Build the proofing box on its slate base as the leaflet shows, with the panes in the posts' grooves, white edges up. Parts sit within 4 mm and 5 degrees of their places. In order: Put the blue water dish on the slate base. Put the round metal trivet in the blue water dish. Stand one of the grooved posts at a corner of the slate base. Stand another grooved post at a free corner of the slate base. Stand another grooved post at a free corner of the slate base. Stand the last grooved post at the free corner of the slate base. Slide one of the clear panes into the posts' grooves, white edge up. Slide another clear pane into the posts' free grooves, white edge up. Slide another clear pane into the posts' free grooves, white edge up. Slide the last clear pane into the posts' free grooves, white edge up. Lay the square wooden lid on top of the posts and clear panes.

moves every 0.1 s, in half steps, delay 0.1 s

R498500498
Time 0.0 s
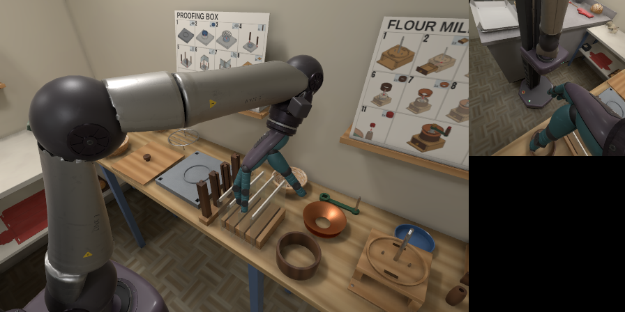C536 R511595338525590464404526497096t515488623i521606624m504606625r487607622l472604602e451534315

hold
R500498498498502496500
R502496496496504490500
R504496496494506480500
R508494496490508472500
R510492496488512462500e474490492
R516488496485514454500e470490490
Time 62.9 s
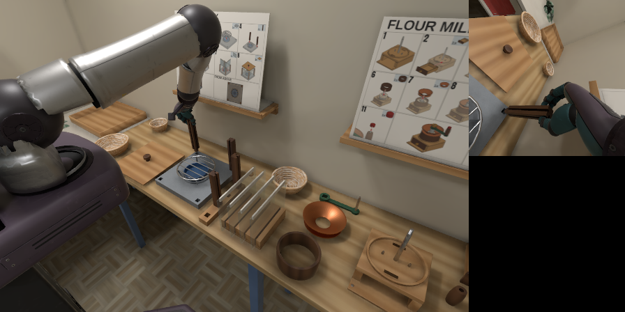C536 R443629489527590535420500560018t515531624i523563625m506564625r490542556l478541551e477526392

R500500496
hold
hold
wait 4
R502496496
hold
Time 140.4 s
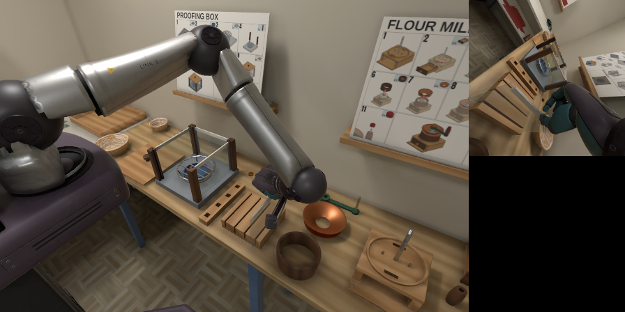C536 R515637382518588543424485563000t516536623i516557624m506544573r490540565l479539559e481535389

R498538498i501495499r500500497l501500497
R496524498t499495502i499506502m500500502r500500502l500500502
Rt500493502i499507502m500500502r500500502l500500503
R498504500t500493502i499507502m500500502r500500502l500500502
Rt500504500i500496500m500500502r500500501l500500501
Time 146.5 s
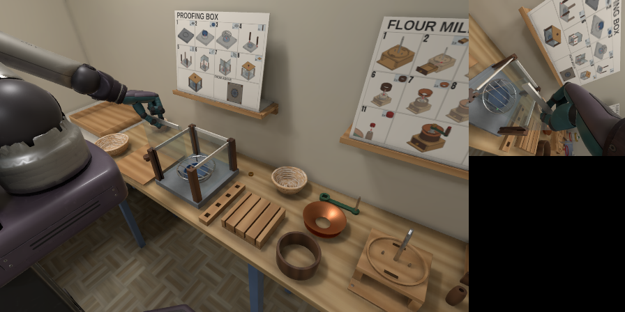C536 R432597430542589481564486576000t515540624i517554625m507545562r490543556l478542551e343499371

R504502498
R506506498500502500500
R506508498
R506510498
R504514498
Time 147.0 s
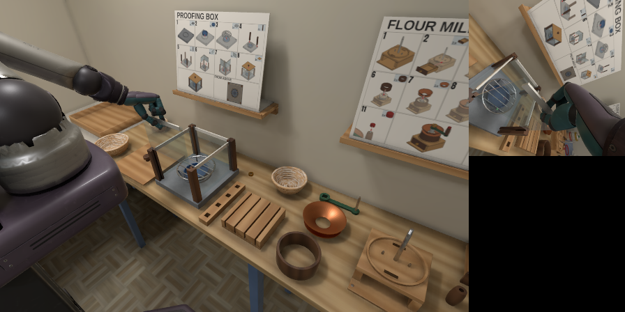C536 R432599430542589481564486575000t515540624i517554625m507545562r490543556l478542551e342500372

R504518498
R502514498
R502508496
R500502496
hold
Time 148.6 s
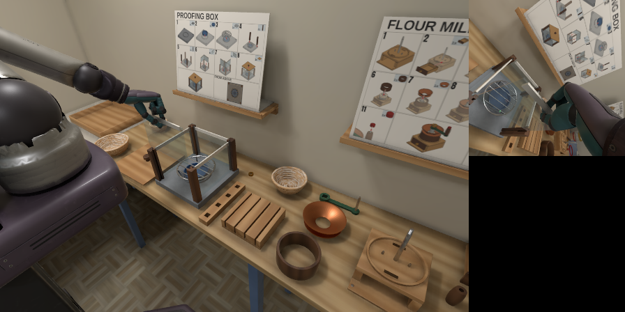C536 R433597430538591484565486575000t515540624i517554625m507545562r490543556l478542551e344497372

hold
R502502498
hold
hold
hold
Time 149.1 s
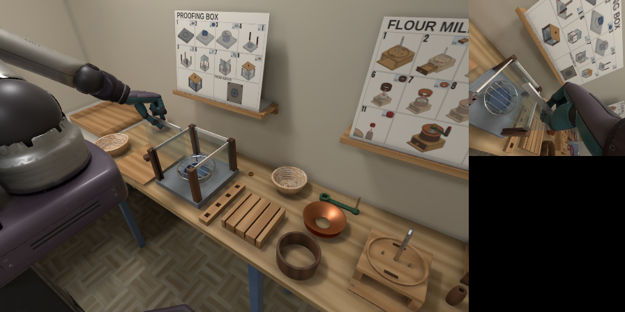C536 R433598430538591484565486575000t515540624i517554625m507545562r490543556l478542551e344498373

hold
R500498498500500498500
R498498498498500496500
R498498498496500494500
R498498498496500494500
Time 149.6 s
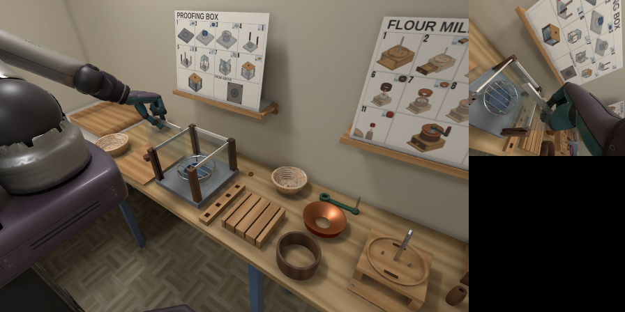C536 R433598430539591483565486575000t515540624i517554625m507545562r490543556l478542551e344498373

R500500498
R500502498
R500504498
R500504498
hold
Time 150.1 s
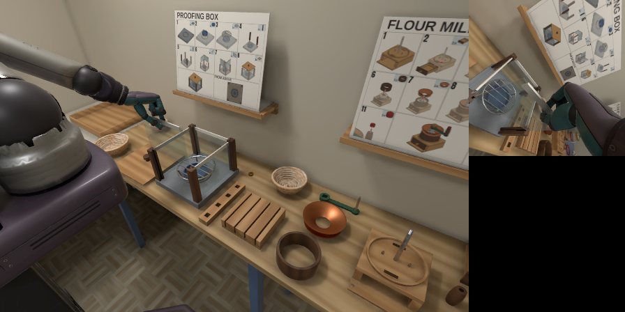C536 R432598430541589482564486575000t515540624i517554625m507545562r490543556l478542551e342500372

R502502498
hold
hold
hold
R502498496
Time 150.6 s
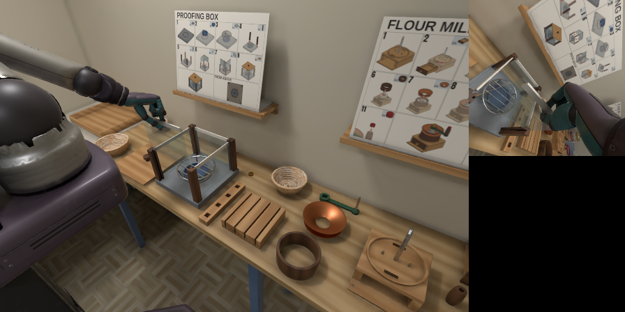C536 R432599430541589482564486575000t515540624i517554625m507545562r490543556l478542551e342501373

R504500496
R504504496
R504510496
R502514498
R502514498
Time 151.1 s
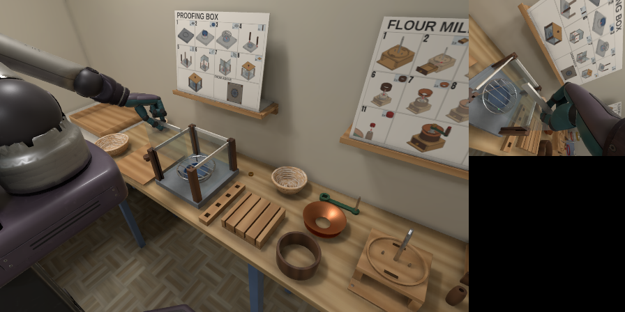C536 R433600430541589482565486575000t515540624i517554625m507545562r490543556l478542551e342501373

R500510498
hold
R500502498
hold
hold
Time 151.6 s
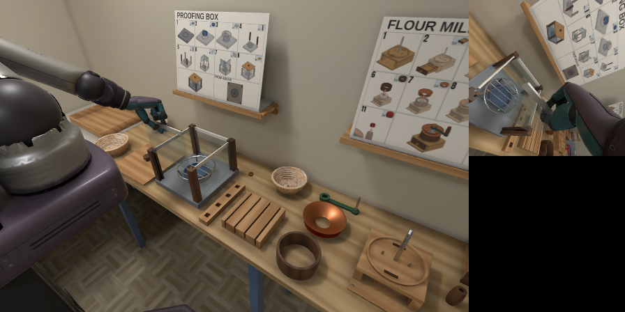C536 R433602430541589482564486575000t515540624i517554625m507545562r490543556l478542551e342503374

R502498498
Rt503512496
hold
R500506496
R498518496500500498500
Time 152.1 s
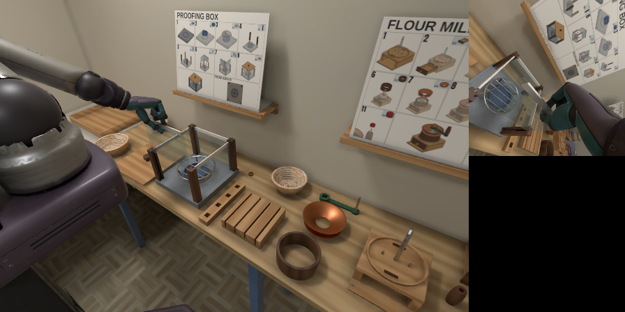C536 R433602430541589482564486575000t516540624i517554625m507545562r490543556l478542551e342503374

R498542496502500496500
R498566498
R498586498
R500596498
R502600498
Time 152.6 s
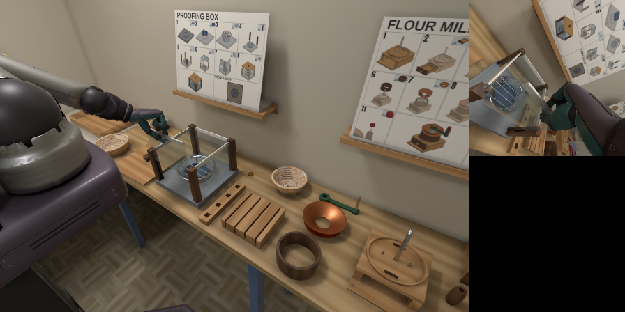C536 R432614430543589482564484575000t516540624i517554625m507545562r490543556l478542551e338514377

R502602496
R502594496
R500578498
R502558498
R502540498
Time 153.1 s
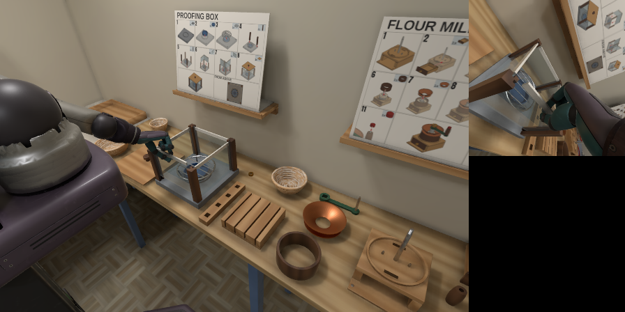C536 R432632430543589482564484575000t516540624i517554625m507545562r490543556l478542551e335534381

R502526498
hold
R500504498
R500500498
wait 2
Rt501506498i501494498
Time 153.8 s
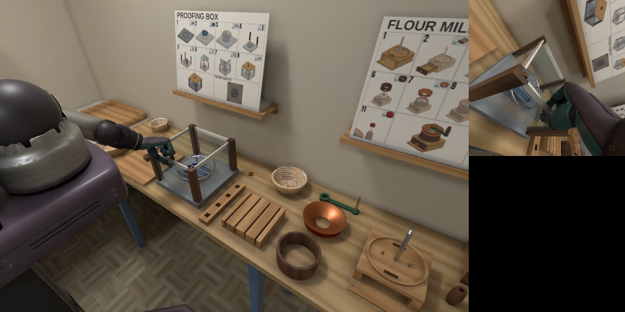C536 R432638430543589482564484575000t515539624i517554626m507545562r490543556l478542551e335540382

Rt501500500i500499500
Rt500498500i500502500
Rt500496500i499504500
Rt500494500i499506500m500500502r500499502l500499501
Ri499506500m500497504r501496504l501497503
Rt500497500m500500505r500499505l501498505
Ri500501500m500498506r500499503
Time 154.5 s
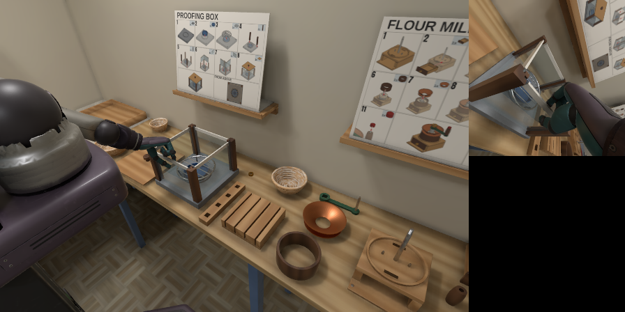C536 R432638430543589482564484575004t515533624i516560626m507543565r490541559l478540553e335540382

Rm499500507r500501504l500500502
Rr500501504l500500503
Rm500501503r500501503
Rm500501502r500500502l500500503
hold
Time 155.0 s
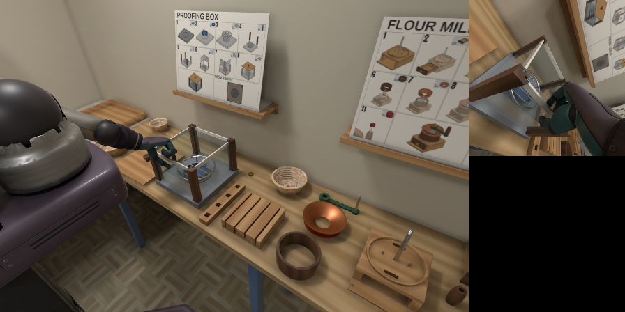C536 R432638430543589482564484575005t515532624i516561626m506544573r490542564l478539558e335540382

Rm500500501r500499501l501500501
R502498498
R500486498r500499501
R500468498
R500446498
R502430496
R502432498
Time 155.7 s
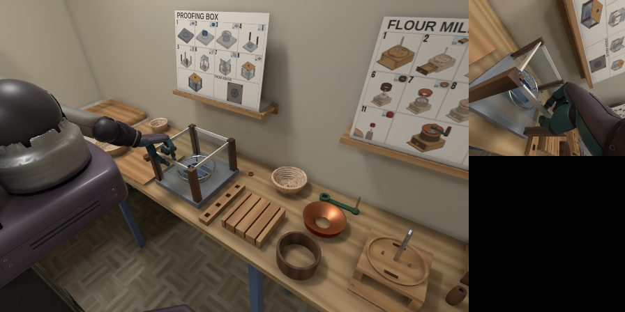C536 R432635430543589482564484575005t515532624i516561626m506544574r490540566l479539559e335536381

R502444498
R502468498
R502484498
hold
hold
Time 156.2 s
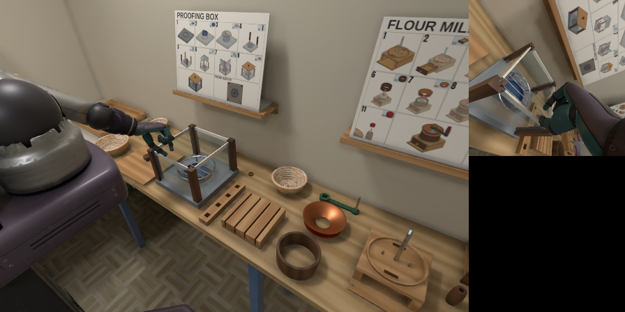C536 R432624430543589482564484575005t515532624i516561626m506544574r490540566l479539559e336526380

hold
Rt500499501i500503501
Rt499490502i500514502m499501509
Rt499474502i502525502m498514534
Rt500463499i505534499m499537547
Rt501466497i506528497m499557537
Ri506519496m502543515
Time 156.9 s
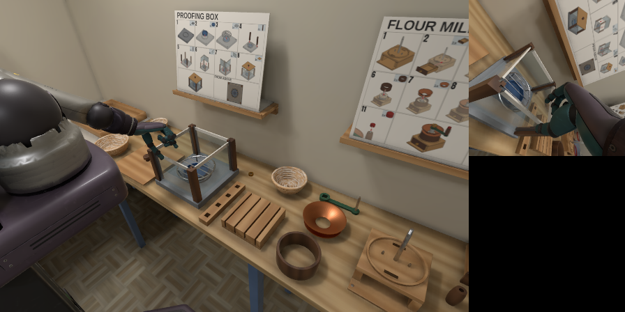C536 R432624430543589482564484575049t514508627i518587628m505557610r490540566l479539559e336526380

Rm502526502
Rm501511499
hold
hold
hold
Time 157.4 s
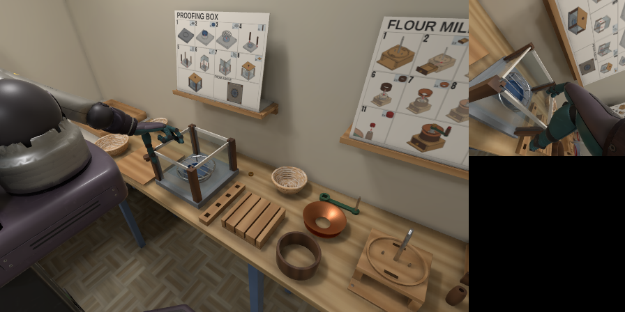C536 R432624430543589482564484575096t515488623i524606624m506606625r490540566l479539559e336526380

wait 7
R494498510498492500500t500513501i500487501m500491500
R486494526498484500500t500517501i500483501m500487500
R475492548496472500500t500515501i500486501m500487501
R467488562496462500500t499513500i500487500m500487500
R463488572496454500500t499513500i500487500m500488500
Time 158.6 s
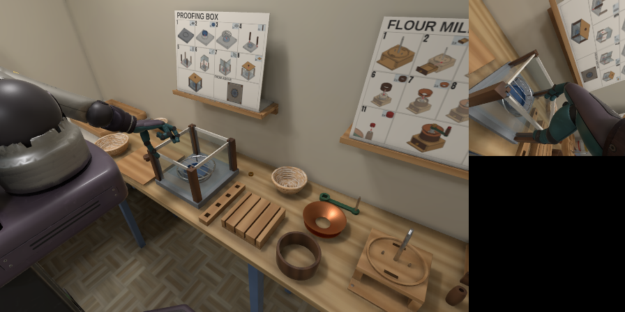C536 R430623435544588485556485581071t515505624i524589625m506592625r490540566l479539559e336525380

R461486576496452500500t500506500i500495500m500488500
R459488578496450500500t500504500i500496500m500495500
R457490578494450500500t500503500m500495500
R455496577494450502500m500499500e516492522
R453504573496450502500m500498500e512502522
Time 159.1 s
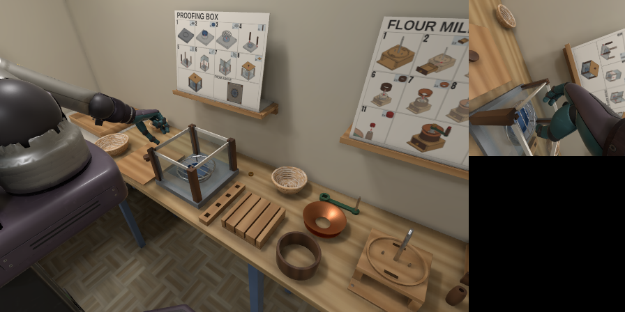C536 R421621452548588498525489596048t515515624i524578625m506579625r490540566l479539559e338522382

R449518569496450502500t500503500i500497500m500498500e510518524
R445532565496450500500t501500500i500499500m500499500
R439550561496452500500
R435566557496452500500t500499500i500501500
R431578555496450500500
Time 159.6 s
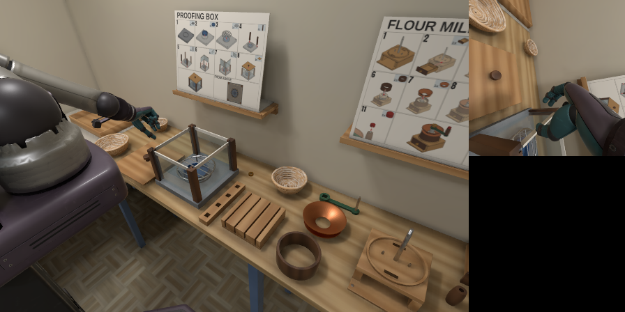C536 R410626467546588511490493599045t515517624i524576625m506577625r490540566l479539559e341525387

R429586551494450500500e504584520
R429588551494450500500
R427590549494450502500
R429590549496452502500
R433592545496454502500
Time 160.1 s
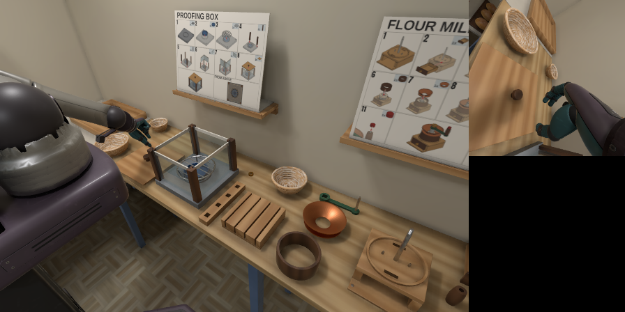C536 R394644479540589522456497590046t515516624i524577625m506577625r490540566l479539559e342541392

R450584533498466502500
R470568520498478502500e520566512
R488544508e512544504
R494524502
R498510498
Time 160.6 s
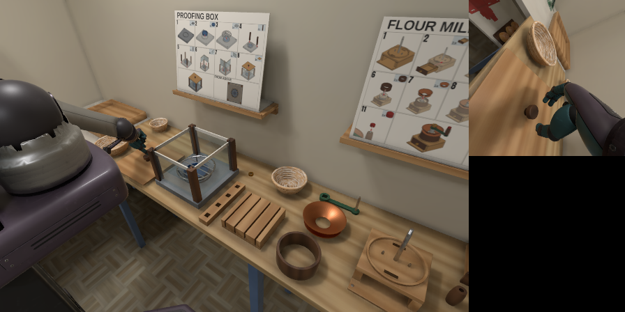C536 R386659485534590528439499580046t515516624i524577625m506577625r490540566l479539559e347555396

R500504498502500500500
hold
R500498498
hold
hold
hold
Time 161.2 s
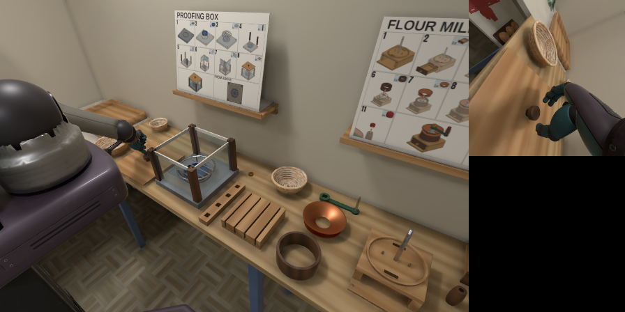C536 R386661485534590528439498579046t515516624i524577625m506577625r490540566l479539559e347557396

R502508496t500501500
R502518496t500506500i500498500m500497500r500500499
R502532496t500501500i500499500m501500500r499500500
R500540498t500505500i500497500m500497500r500500499
R500540498t500499500i500499500m500499500r500500501
R500536498
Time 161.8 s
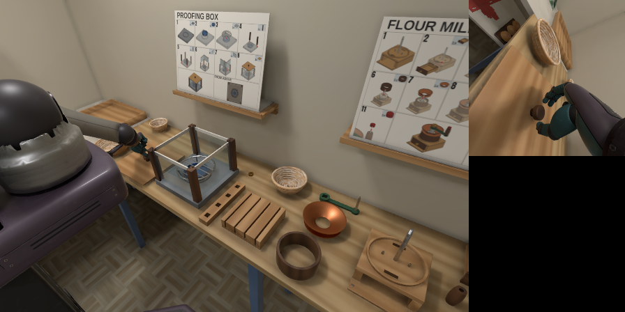C536 R386665485534590528439498579041t515520624i524575625m506576625r490540566l479539559e348561396

R502522498i500501500
hold
R502502496
Rt500505500i500496500m500495500
hold
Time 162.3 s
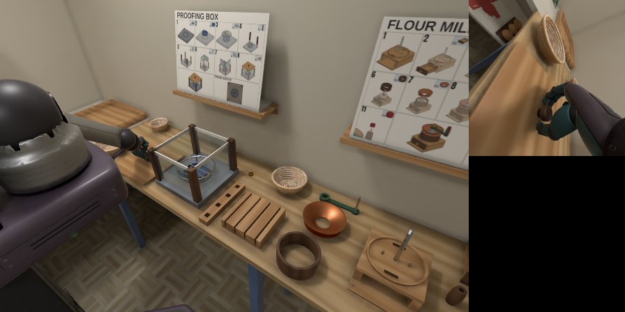C536 R386670485534590528439498579041t515519624i523575625m506575625r490540566l479539559e349564396

Rt500505500m500495500
Rt500501500i501495500m500495500
Rt500499500m500495500
Ri500495500m500495500
Ri500494500m500499500
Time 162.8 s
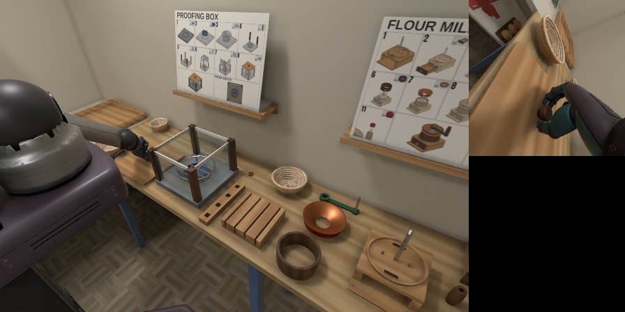C536 R386669485534590529439498579033t515522625i524573626m506567626r490540566l479539559e349565396

Ri500494500
Ri500493500
Ri500493500
Ri500492499
R504504496i501491499
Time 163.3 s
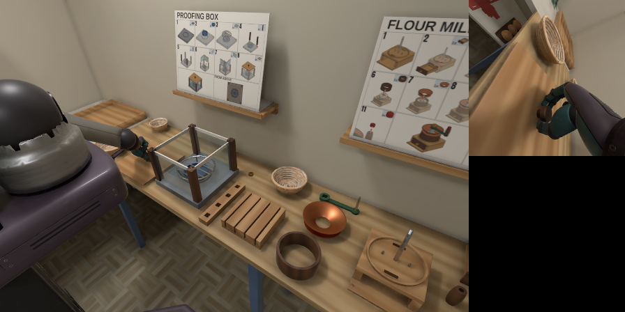C536 R385669485534590529439497579031t515521625i523568627m506567626r490540566l479539559e349565396

Ri501492499
Rt500506499i500496499m500497499r500500499
Rt501515497i499493497m500494497r500500497l500500498
Rt502522494i498489496m500490496
Rt502523494i498488496r500500497l501500497
Rm500490496r500500497
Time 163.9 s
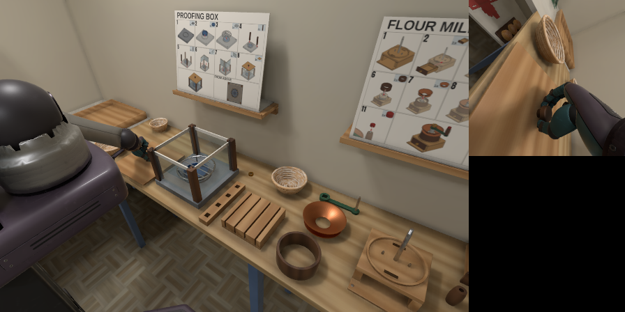C536 R386669485534590529439497579026t515524624i524563625m506565625r490540564l479539558e349565396

Rt502521494r500500497l501501498
Rr500500497l500500498
Rr500500497l500500498
hold
Rr500501497l500501498
R502492496
R502472496
R502444496r500501499l500501499e486454500
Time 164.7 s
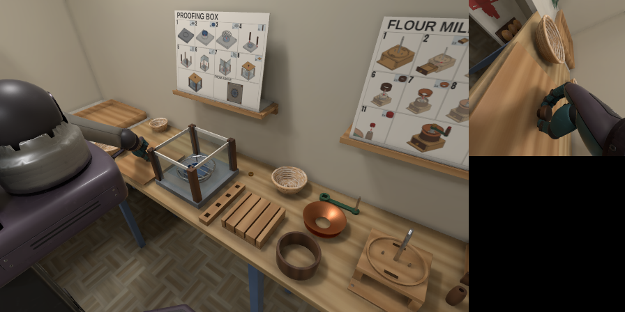C536 R386669485534590529439498579025t515524624i523563625m506565625r490541557l479540552e349565396

R500410498t501519495i499490497m499491497e480430498
R500390498t501521494i499488496m499490496r499501499l500501499e480414498
R498382498r499501499
R498384496
R500386496r500501499
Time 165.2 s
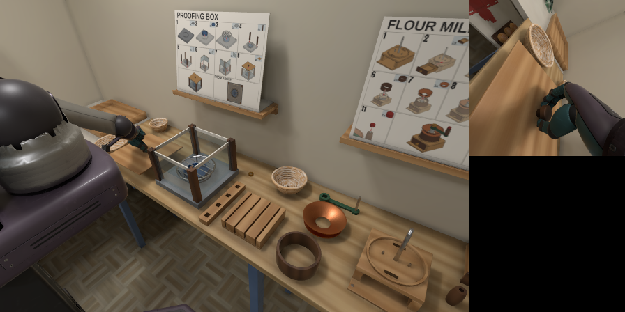C536 R386656485534589529439498579025t516524624i524563625m506565625r490542556l478542551e346551396

R502386496e498400494
R502384498e500404490
R508384494
R518386488
R540400476
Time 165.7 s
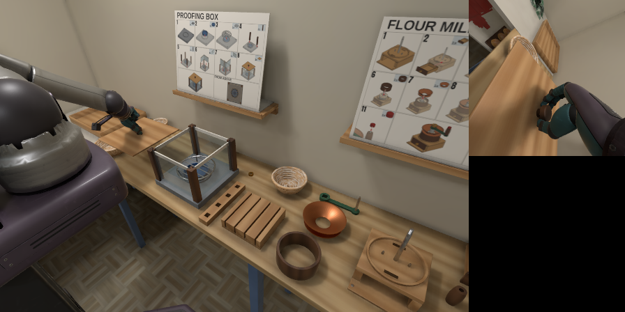C536 R386630485534589529439498579025t516524624i525563625m506564625r490543556l478542551e345531394

R566418461e518434496
R591444449e520462506
R607468439500502500500e524484518
R617486435e528502530
R621494435e534510540
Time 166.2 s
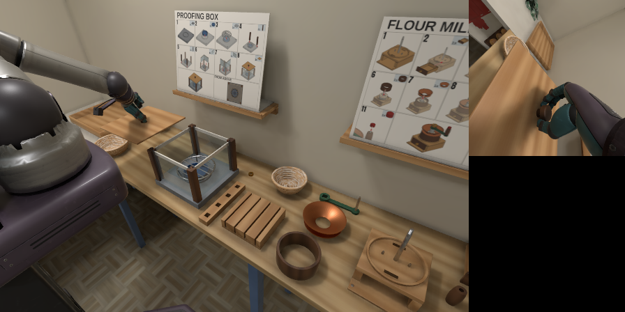C536 R399615478534589528439498579025t516524624i525563625m506564625r490543556l478542551e348518394

R621496433e541516546
R621496433500502500500e549514549
R621496433e557518553
R621498433e565520557
R619498433e575522559
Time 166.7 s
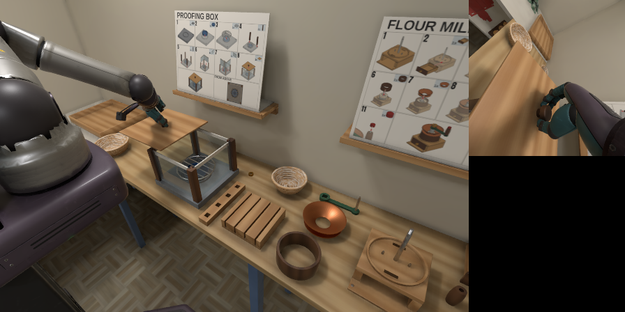C536 R424615464535589528440498580024t516524624i525563625m506564625r490543556l478542551e357521403

R617500433500502500500e579524557
R599508443e573528549
R570522459
R538528476
R514524488
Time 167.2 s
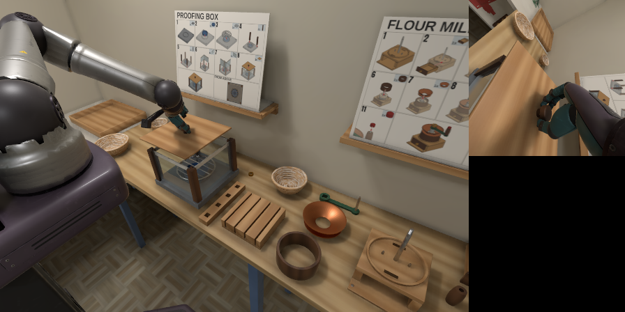C536 R447616452535589528441498581024t516524624i525563625m506564625r490543556l478542551e372526414

R504512494
R502504496
hold
hold
R500498498
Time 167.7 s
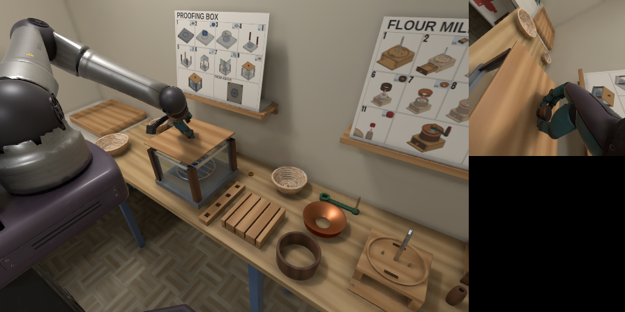C536 R449620451535589528441498581024t516524624i525563625m506564625r490543556l478542551e374529416

Rt500521494i497488497m500491497
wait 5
R500496496
R498496496
hold
hold
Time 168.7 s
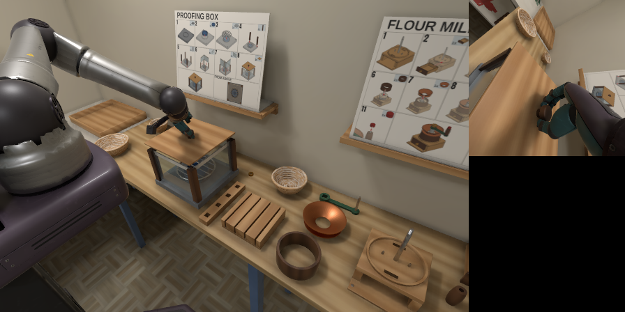C536 R449620451535589528441498581025t516524624i524563626m506564625r490543556l478542551e374529416

R500496496
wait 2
R502502496
R502508496502500500500
R502514496
R502516498504500500500
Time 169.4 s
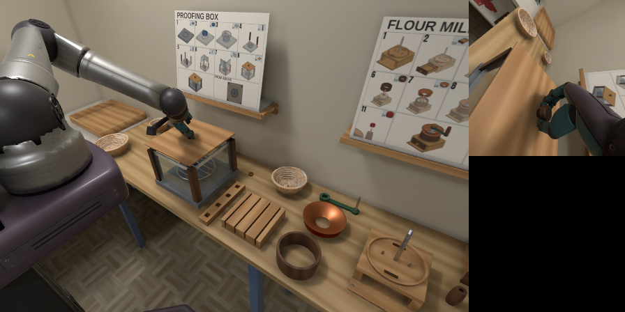C536 R449621451535589528441498581025t516524624i524563626m506564625r490543556l478542551e374529416

R502516498
R502516498
R500516496
R500516496
R500510496
